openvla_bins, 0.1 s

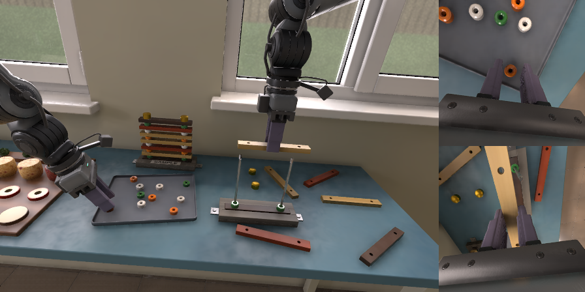R 125 -4 537, -7 91 41, -4 41 -91, 21. L -279 135 567, 35 75 56, 39 43 -81, 30. Base. Camera 429, 6 -89 -45

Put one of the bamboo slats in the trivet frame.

124 131 124 128 128 128 1 128 128 128 128 128 128 82 128 128 128
